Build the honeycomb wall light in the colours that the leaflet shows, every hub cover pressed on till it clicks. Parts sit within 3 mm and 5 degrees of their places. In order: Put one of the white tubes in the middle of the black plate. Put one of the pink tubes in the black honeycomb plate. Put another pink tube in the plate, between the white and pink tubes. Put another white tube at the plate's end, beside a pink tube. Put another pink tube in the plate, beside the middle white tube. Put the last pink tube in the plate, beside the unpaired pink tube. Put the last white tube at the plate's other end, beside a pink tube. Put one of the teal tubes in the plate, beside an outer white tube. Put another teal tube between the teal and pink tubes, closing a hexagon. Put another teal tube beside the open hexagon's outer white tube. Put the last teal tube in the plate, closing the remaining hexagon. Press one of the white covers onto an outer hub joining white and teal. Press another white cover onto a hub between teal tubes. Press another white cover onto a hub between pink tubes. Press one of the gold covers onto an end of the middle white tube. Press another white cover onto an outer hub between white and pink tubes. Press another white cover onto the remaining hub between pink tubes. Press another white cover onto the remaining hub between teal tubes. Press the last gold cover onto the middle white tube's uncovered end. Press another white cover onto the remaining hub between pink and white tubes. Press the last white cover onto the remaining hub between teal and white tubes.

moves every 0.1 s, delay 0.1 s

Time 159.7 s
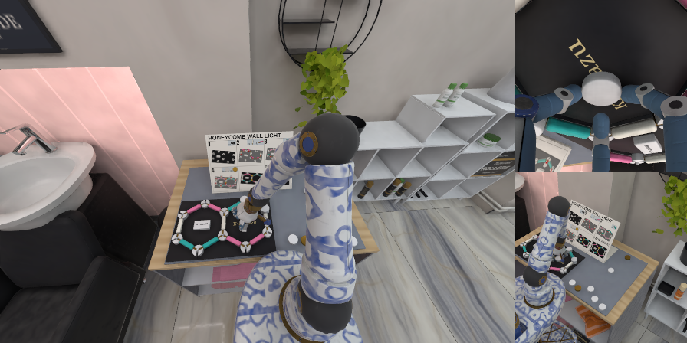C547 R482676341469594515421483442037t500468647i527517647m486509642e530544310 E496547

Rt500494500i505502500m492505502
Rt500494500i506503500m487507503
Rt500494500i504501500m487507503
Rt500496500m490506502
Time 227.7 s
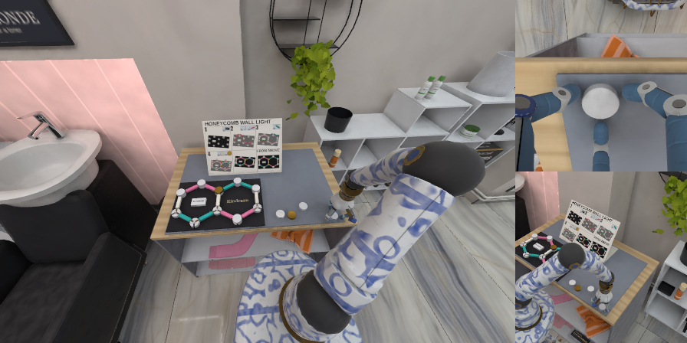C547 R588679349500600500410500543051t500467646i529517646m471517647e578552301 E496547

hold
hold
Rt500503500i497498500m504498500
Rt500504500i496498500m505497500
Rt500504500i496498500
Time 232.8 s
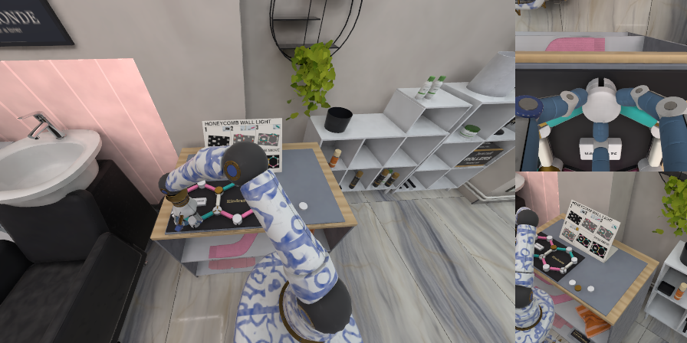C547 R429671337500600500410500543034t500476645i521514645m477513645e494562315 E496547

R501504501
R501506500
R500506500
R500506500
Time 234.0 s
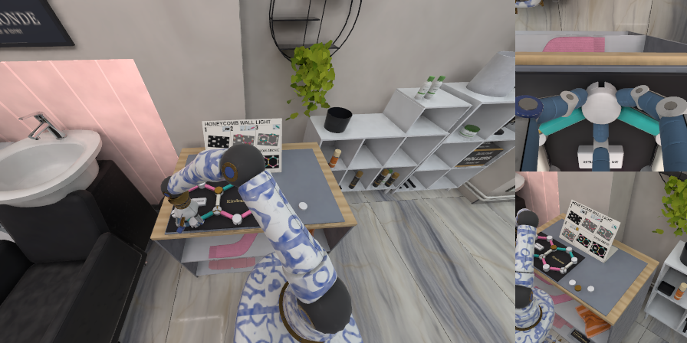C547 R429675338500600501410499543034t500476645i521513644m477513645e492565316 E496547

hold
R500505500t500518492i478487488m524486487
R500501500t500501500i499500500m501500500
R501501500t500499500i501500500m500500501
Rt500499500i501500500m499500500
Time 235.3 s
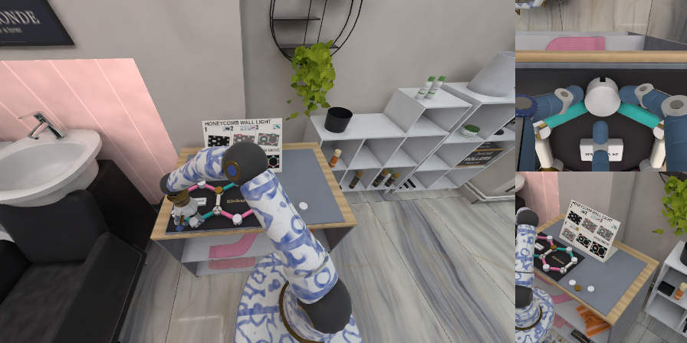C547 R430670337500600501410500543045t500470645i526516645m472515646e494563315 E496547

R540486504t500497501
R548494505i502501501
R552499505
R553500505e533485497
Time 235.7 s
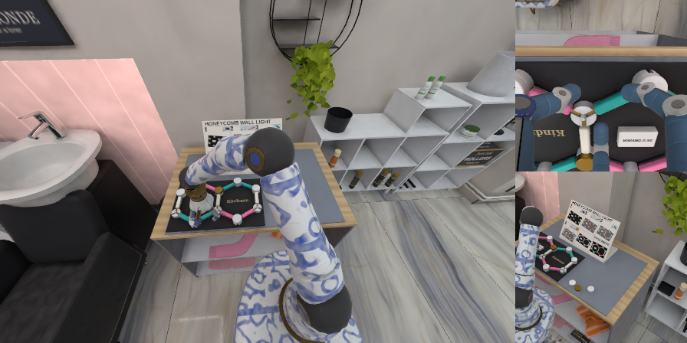C547 R449665340499600501410499543050t500467646i529517646m471517646e506553312 E496547

R553500505t500499500
R553500505
R553500505
R552500505
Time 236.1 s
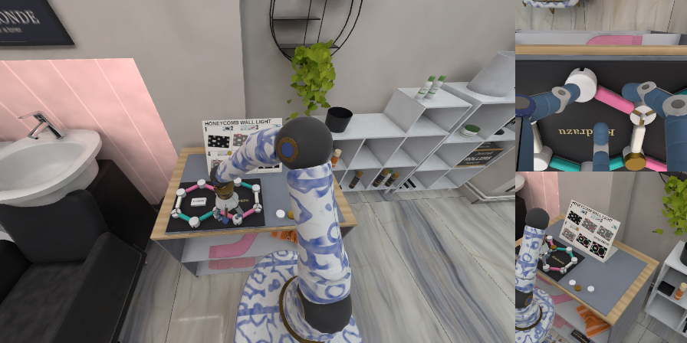C547 R476665342499600501410499543051t500466646i529517647m471517646e523544309 E496547

R552500506
R553500506
R553500505
R552500505
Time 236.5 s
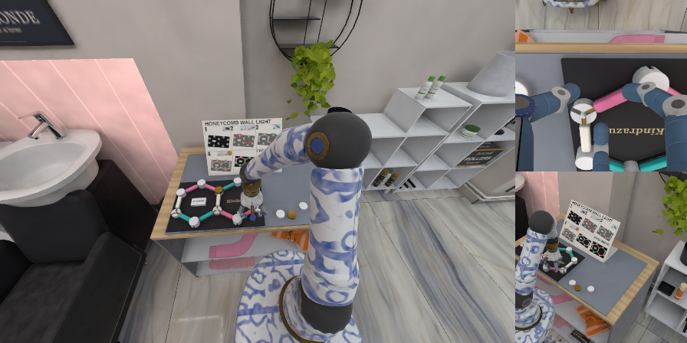C547 R499665345499600500410499543051t500466646i529517647m471517646e534541304 E496547

R553500505
R554500505
R553500505
R552501505499501499500
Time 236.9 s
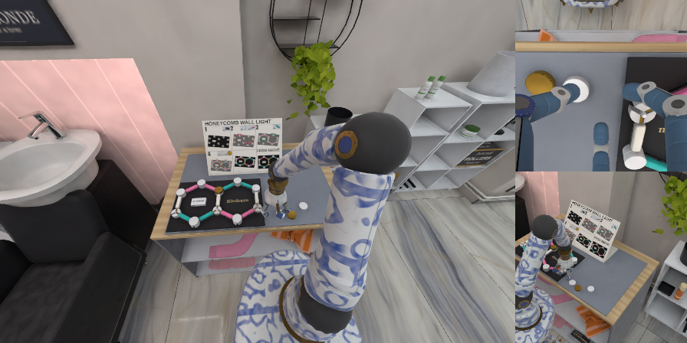C547 R520665347499600500410499543051t500466646i529517647m471517646e542539301 E496547

R545507504
R537514504500500499500
R524518503
R511520501
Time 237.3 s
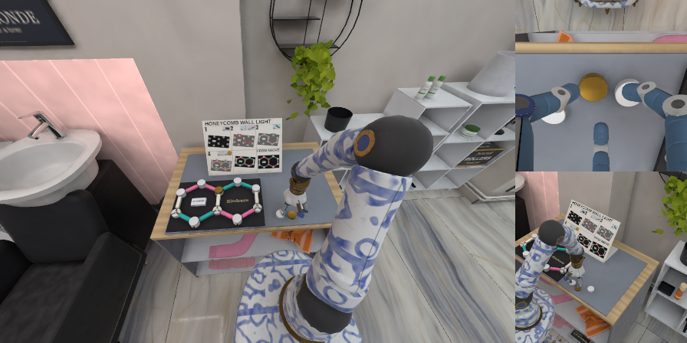C547 R538670349499600499410500543051t500466646i529517647m471517646e551541302 E496547

R503514500
R500505500
hold
hold
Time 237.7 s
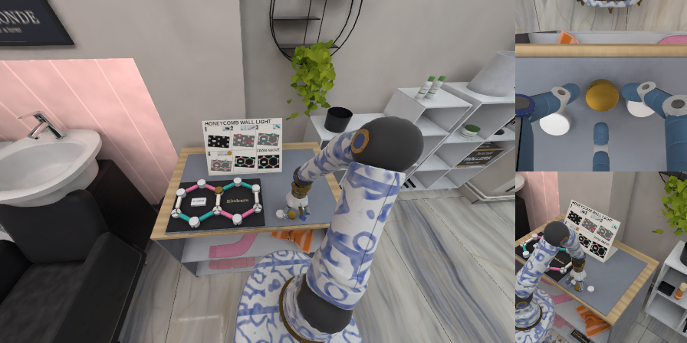C547 R540674349500600500410500543051t500466646i529517647m471517646e553544306 E496547

R499505500
R499509500
R499510501
R500508501
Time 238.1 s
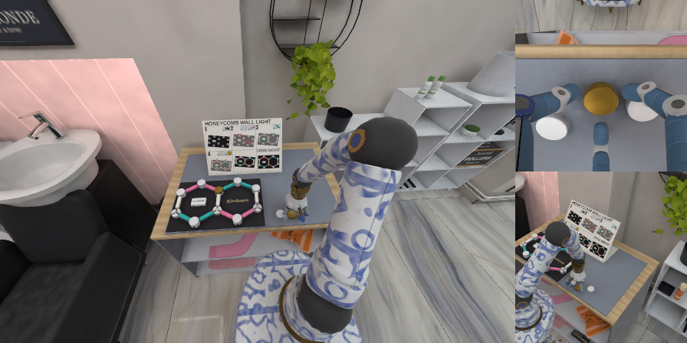C547 R539677349500600500410500543051t500466646i529517647m471517646e552545308 E496547

R500506501501500500500
R500504500
R500502500
R500501500
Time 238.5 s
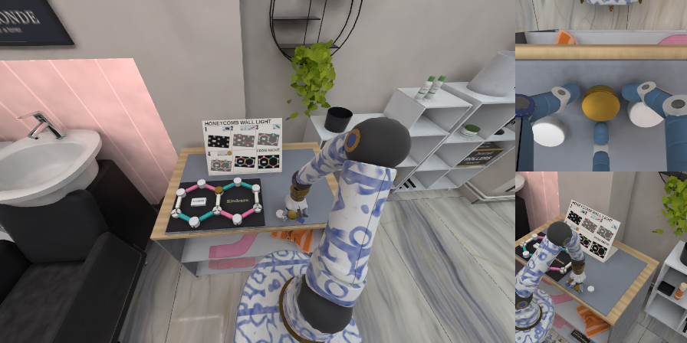C547 R539680349500600500410500543051t500466646i529517647m471517646e552546310 E496547

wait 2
Rt500504500i496497500m504498500
R500500500
Rt500504500
Rt500504500i496497500m504498500
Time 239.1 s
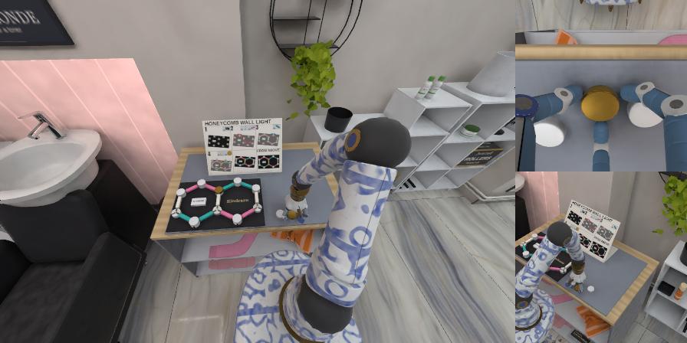C547 R539679349500600500410500543045t500469646i527515647m474515646e552546310 E496547

Rt500504500i496498500m504498500
Rt500504500i495497500
Rt500499500m499500500
Ri495497500
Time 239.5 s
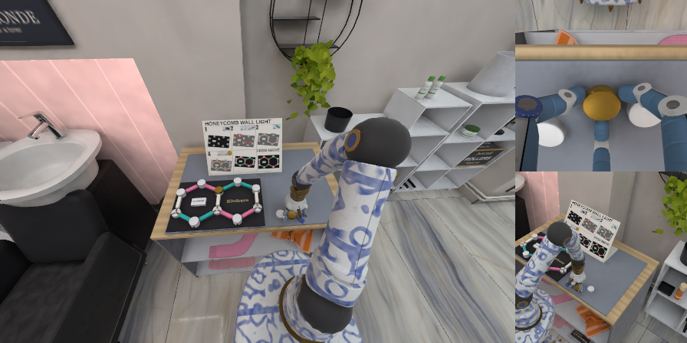C547 R539679349500600500410500543040t500473647i525514647m477515647e552546310 E496547

Ri494497499
hold
Ri494497499
Rt500503499i495497498m504498499
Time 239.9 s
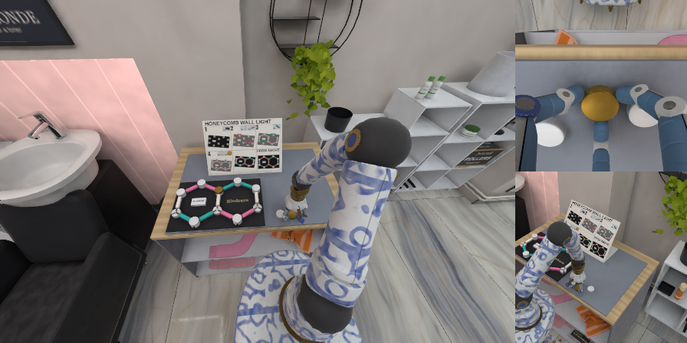C547 R539679349500600500410500543040t500471646i523513647m475514647e552546310 E496547

Rt500509497i489494495m511494496
Rt500513495i484490492m516491493
Rt500513495i484490492m516491493
R500498500t500516494i480488490m520488491
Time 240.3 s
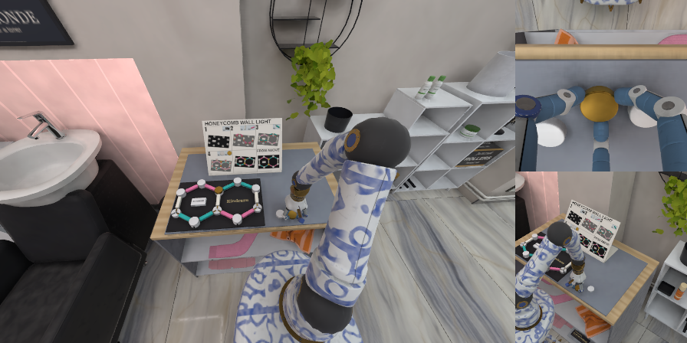C547 R539680349500600500410500543036t500472646i521512646m477513646e552546310 E496547

R500490500t500527487i468481478m532481479
R498480500500501500500t500535480i460477466m540477468
R489471500500504500500t500535479i460477466m540477468
R478468501500508500500
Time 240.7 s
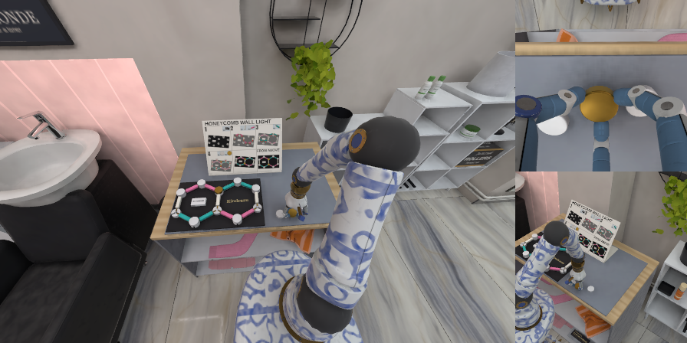C547 R538673349500600501411500545034t500473646i520512646m478513645e552544306 E496547

R464478502500512500500m539476468e484491491
R452490503499515500500i461476466
R447497503499517501500
R447500503500518501500
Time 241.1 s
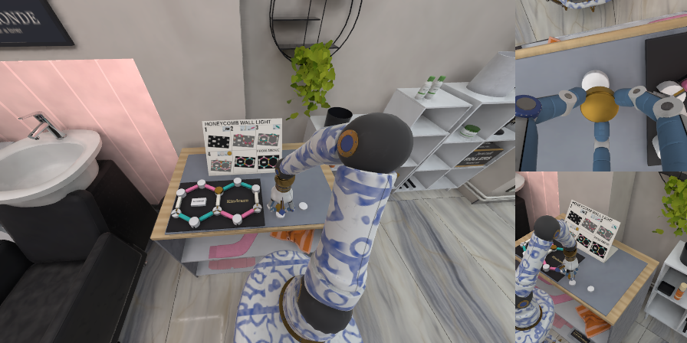C547 R521666350501600500421501562034t500474645i520512646m478514645e544540302 E496547

R448500503500520501500
R448501503500521501500
R449500503500520500500
R448500502500520500500
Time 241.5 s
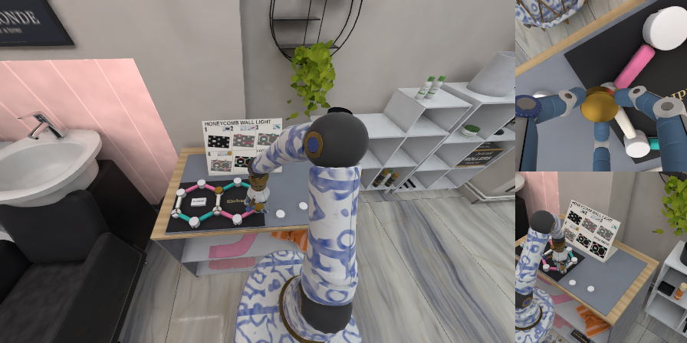C547 R498666351501600500443501582034t500474645i520512646m478514645e532542307 E496547

R447500503501520501500
R448500503501520501500
R448500503500519501500
R448500503500516501500
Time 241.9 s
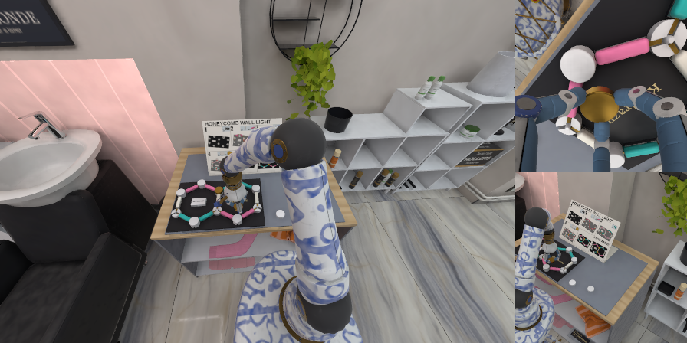C547 R474666352501600500471500596034t500474645i520512646m478514645e518547310 E496547

R452501502501513501500
R459504502501510501500
R472509502501507501500
R484512501500504501500t500533481i461475466m539475467
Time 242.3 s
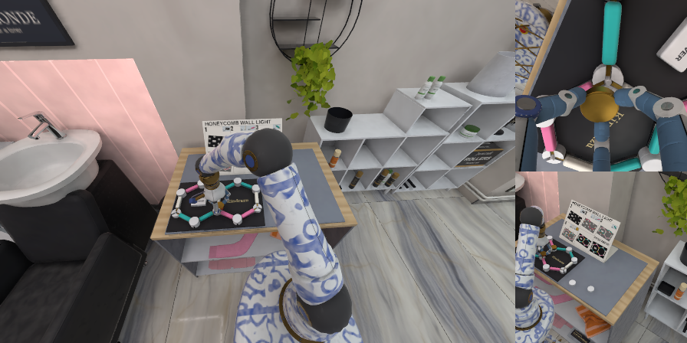C547 R453668353501600500491500600034t500474645i520512646m478514645e503555313 E496547

R493508501
hold
R501500500501500500500
hold
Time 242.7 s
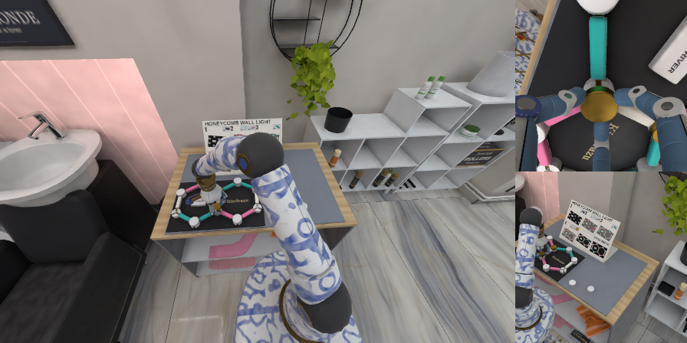C547 R451670354500600500492500600034t500474645i520512646m478513645e501556314 E496547

hold
R500501499
R500503498
R500505499
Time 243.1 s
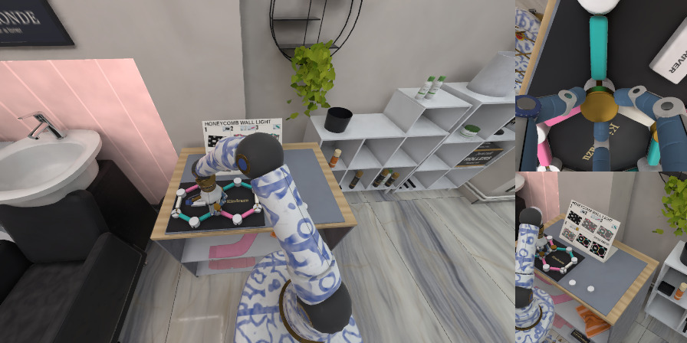C547 R451671353500600501492499600034t500474645i520512646m478513645e501556314 E496547

R500506500
R500506500
R500505500
R501505500
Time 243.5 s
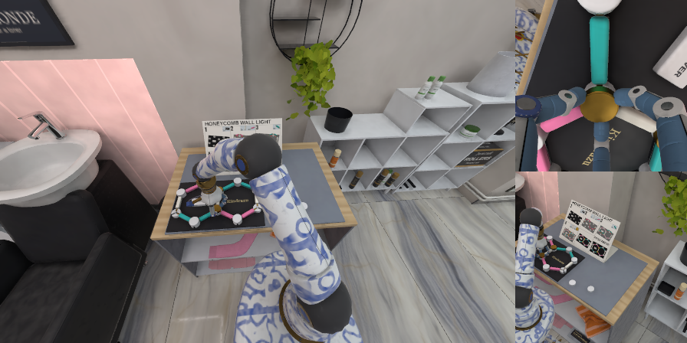C547 R451674353500600501492499600034t500474645i520512646m478513645e500558315 E496547

R500505500
R500506500
R500508500
R500510500
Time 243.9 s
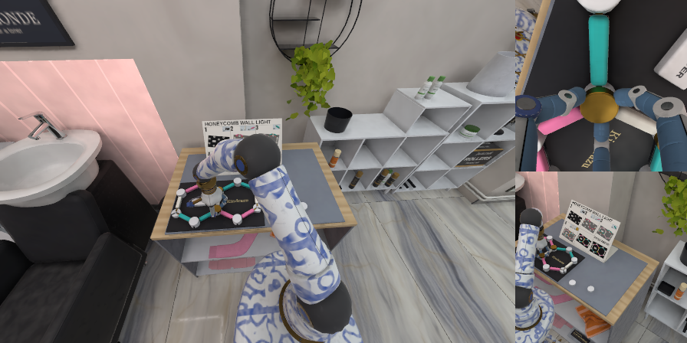C547 R451674354500600501492499600034t500474645i520512645m478513645e500558315 E496547

R500511499t500534480i460476466m540476468
R500511499
hold
hold
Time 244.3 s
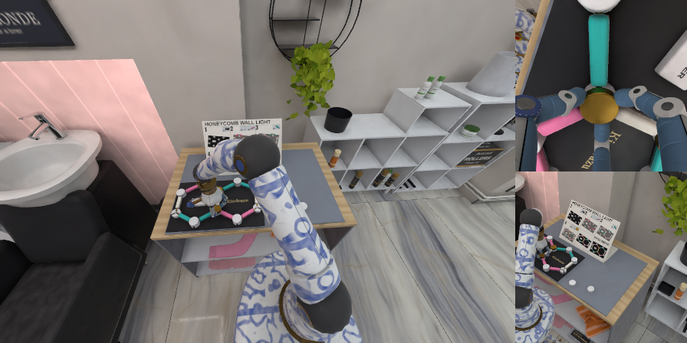C547 R451675354500600501492499600034t500474645i519513645m478514645e499559316 E496547

R500505500t500518492i477486487m523486488
R500501500t500499500i499500500m501500500
Ri501500500m500500501
R500502499t500499500i501500500m500501500
Rt500499500i501500500m500501500
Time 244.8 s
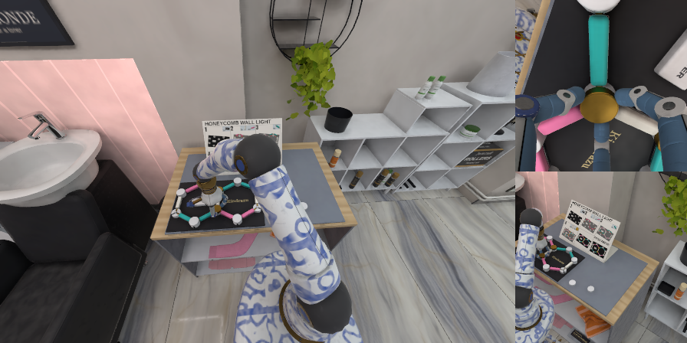C547 R451674353500600501492499600038t500472645i521514646m476515646e500558315 E496547

Rt500498500i501501500m499500499
Rt500497500i502501500m498501499
R500499500i502501500
R501492500t500501500
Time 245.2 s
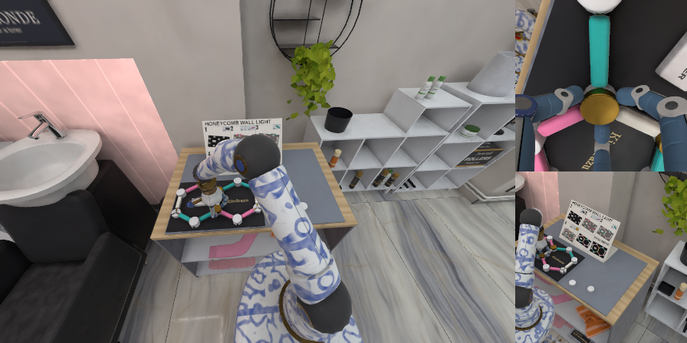C547 R451675353500600501492499600042t500470645i523514646m475516645e500558315 E496547

R503483500t500501500i503501500m499500500
R514479499t500499501i505502500m498500501
R528480499t500497501m497500501
R541487498t500497501e529482493
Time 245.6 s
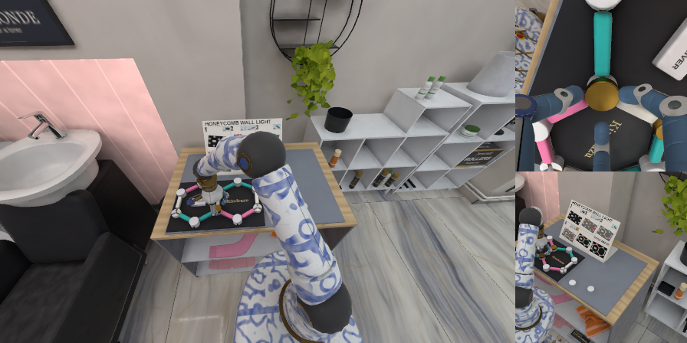C547 R454669353500600501492499600045t500470645i526516646m474516645e503554313 E496547

R549495498t500498501i502501501
R552499497m499501501
R553500497
R553500497
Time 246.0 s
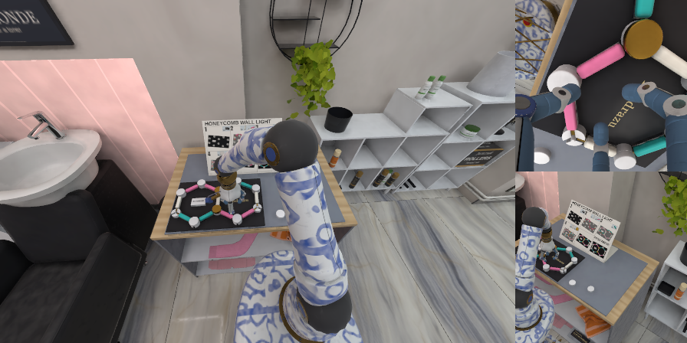C547 R474665352500600501492499600051t500467646i529517647m471517646e516546309 E496547

R552500498
R552500498
R553499497
R552500497
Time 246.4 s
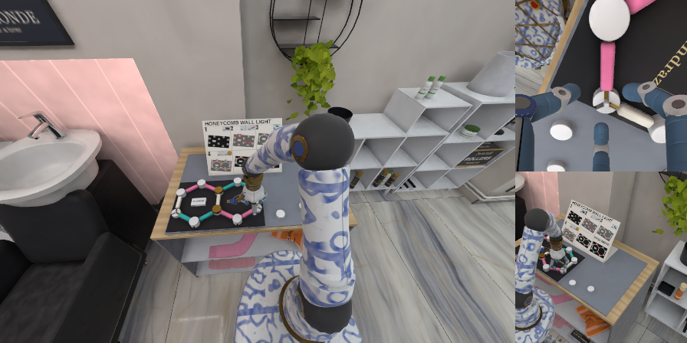C547 R501665351500600501492499600052t500467647i529518647m471517647e530540304 E496547

R552501497499500499500
R545507498
R536515498
R522519499
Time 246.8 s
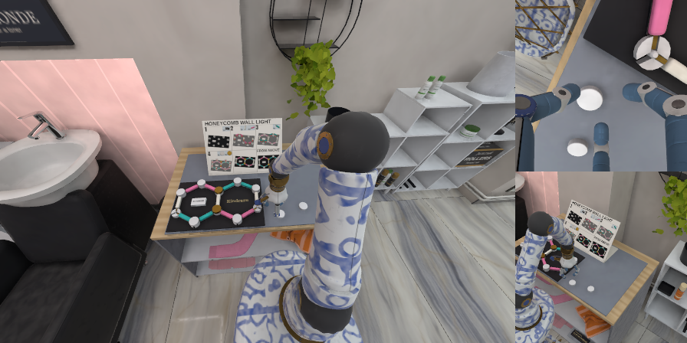C547 R520666350500600500492500600052t500467647i529517647m471517647e536539302 E496547

R509520500
R502513500
R500505500
hold
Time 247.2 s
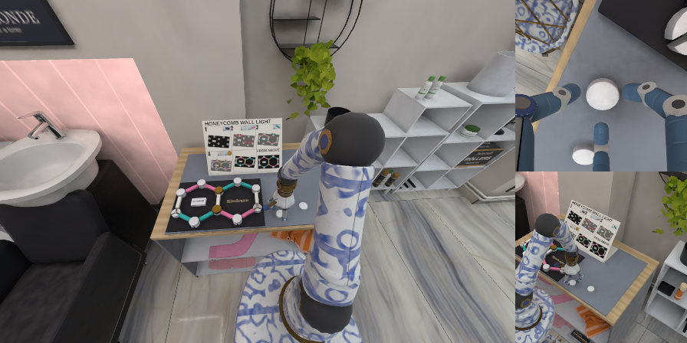C547 R526674350500600500492500600052t500467647i529517647m471517647e538543308 E496547

hold
R500504501
R500509501
R500510501
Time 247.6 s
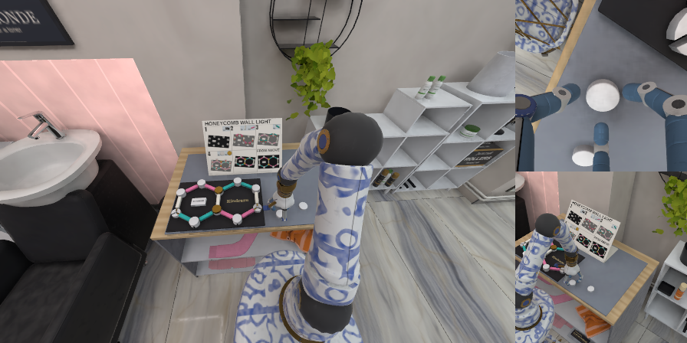C547 R526675350500600500492500600052t500467647i529517647m471517647e538543309 E496547

R500508501
R500506501
R500504501
R500502500
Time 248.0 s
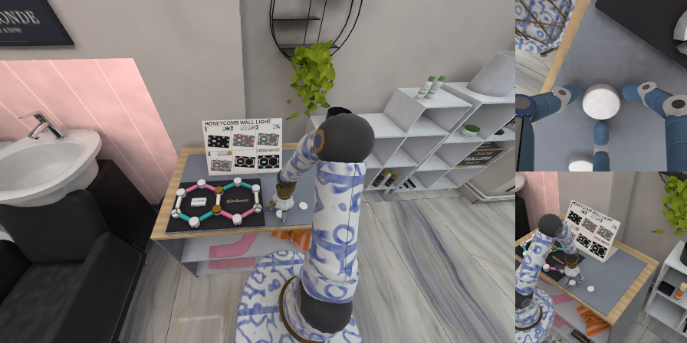C547 R526679350500600500492500600052t500467647i529517647m471517647e537545312 E496547

hold
hold
Rt500505500i496497500m504497500
hold
Rt500505500i495497500m504497500
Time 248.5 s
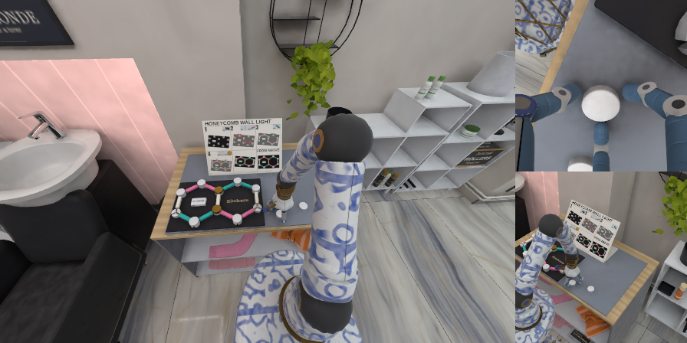C547 R526679350500600500492500600050t500467647i529517647m471517647e537546312 E496547

Rt500505500i495497500m505497500
Rt500505500i495497500m505497500
Rt500505500i495497500m505497500
Rt500502499i496498498m503498498
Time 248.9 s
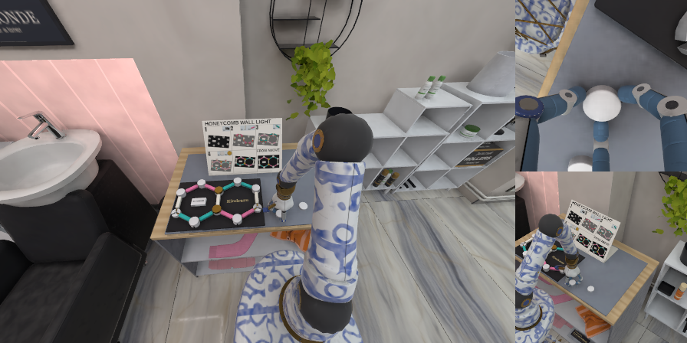C547 R526679350500600500492500600039t500474647i525515647m476514647e537546312 E496547

Rt500507497i490494496m509494496
Rt500512495i484490493m515491493
Rt500514494i483490492m517490492
Rm517491492
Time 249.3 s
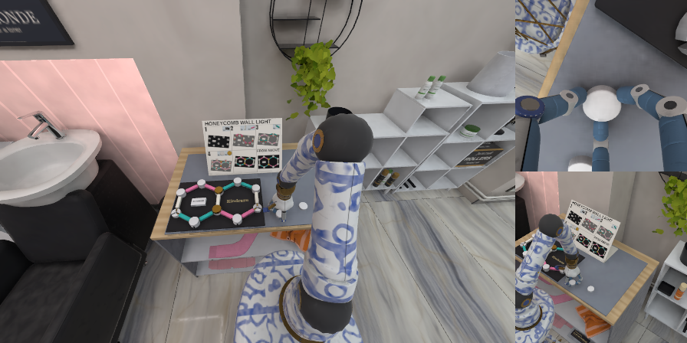C547 R526679350500600500492500600036t500475646i523514647m477513646e537546312 E496547

Rt500513495
hold
hold
R500491500t500522490i473484484m527485484
R499480500t500533481i461477470m539478470
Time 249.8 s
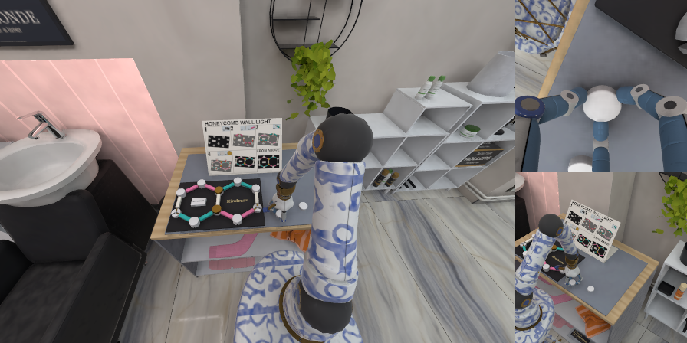C547 R526679350500600500492500600036t500475646i523514647m477513646e537546312 E496547

R492471502t500535478i458476465m542477466
R481469504m541477466
R467477507i458475465
R457489510
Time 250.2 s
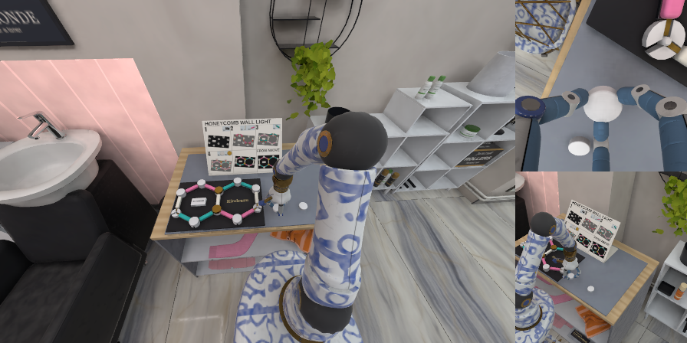C547 R520667352501600500492500600034t500477645i523514646m478513646e536540304 E496547

R456498511500500501500t500533480
R462503509
R473508506
R484511504
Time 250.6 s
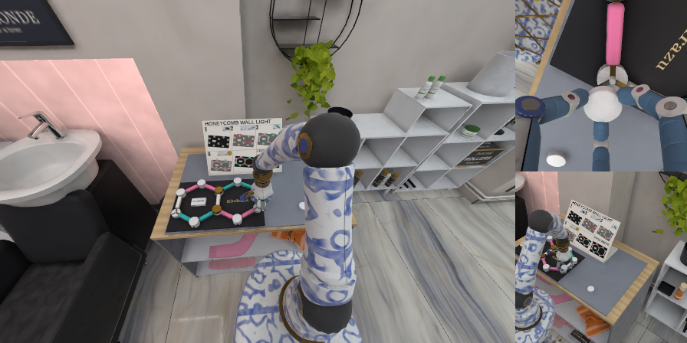C547 R501667356500600500492500600034t500477645i523514646m478513646e528543308 E496547

R493508502
hold
hold
R500499500
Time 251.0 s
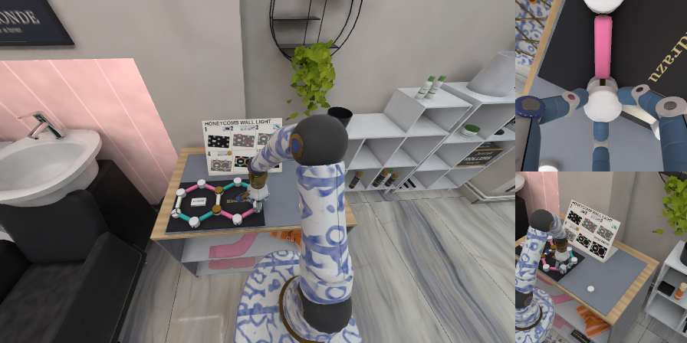C547 R499669356500600500492500600034t500477645i523514646m478513646e526545310 E496547

hold
hold
R500503500
R500507499
R500508499
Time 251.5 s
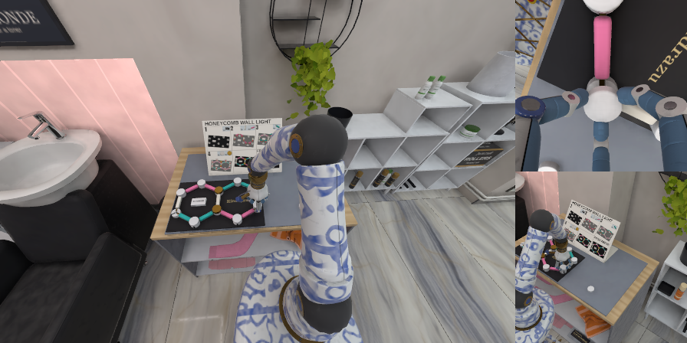C547 R499671356500600500492500600034t500477645i523514646m478513646e526545311 E496547

R500507500
R500506500
R500505500
R500505500i458474464m542478466
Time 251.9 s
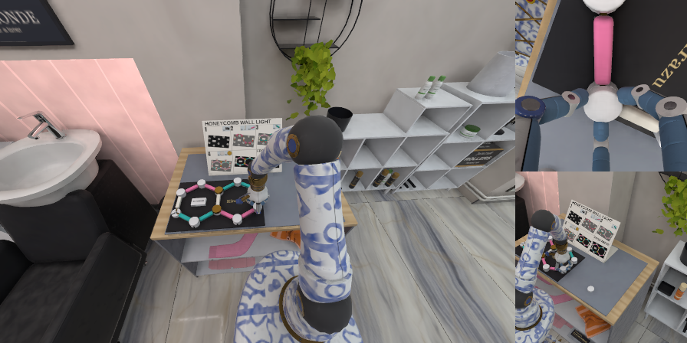C547 R499674356500600500492500600034t500477645i523514646m478513646e525547313 E496547

R500506500e501504506
R500509500e501505507
R500510500
R500510500t500533479i458475466m541476467
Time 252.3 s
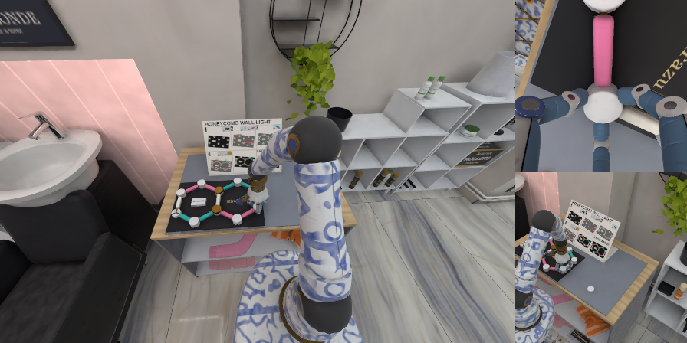C547 R499675357500600501492499600034t500477645i523514646m478513645e526547314 E496547

hold
hold
R500505500t500518492i476485487m524486487
R500502500t500500501i499500500m501500500
R500502500t500499500i501500500m500501500
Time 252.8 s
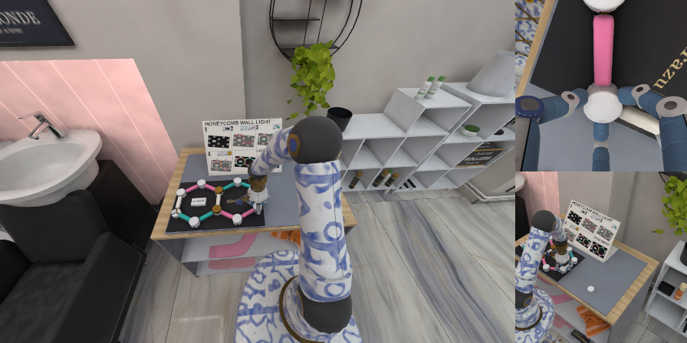C547 R499674356500600501492499600035t500476645i523514646m478513645e526547314 E496547

Rt500499500i501500500m499501500
Rt500499499i501500500
Rt500498500i501501500m499501500
Rt500493500i504502500m495502500
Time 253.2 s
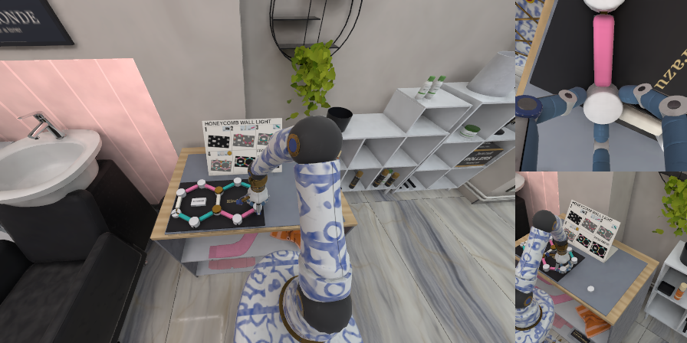C547 R499675356500600500492500600040t500474645i525515646m476514646e526547314 E496547

Rt500493501i504502500m494503500
Rm496502500
R500495500m498501501
R501485500
